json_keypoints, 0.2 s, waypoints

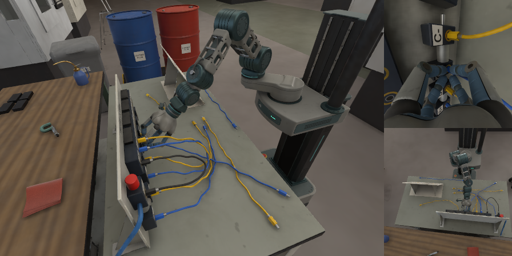R 744 64 98, 73 6 -68, -54 67 -52, 15, tips 0 -16 156, 18 0 157, 0 17 157, -16 0 156. Base. Camera 692 653 632, -18 -74 -65, -96 28 -6
{"arm": {"points": [656.7, 57.1, 179.7, 753.5, 52.3, 106.9, 735.0, 75.3, 89.0], "thumb": [0.0, -16.3, 156.4], "index": [18.4, 0.0, 156.8], "middle": [0.0, 17.3, 156.9], "ring": [-15.7, 0.0, 155.9]}, "base": [0.0, 0.0, 0.000]}

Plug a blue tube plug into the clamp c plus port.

{"arm": {"points": [653.5, 56.5, 180.4, 756.3, 44.4, 113.5, 726.3, 81.8, 84.3], "thumb": [0.0, -25.9, 157.0], "index": [29.4, 0.0, 156.8], "middle": [0.0, 28.6, 156.7], "ring": [-26.5, 0.0, 156.7]}, "base": [-0.1, 0.0, 0.000]}
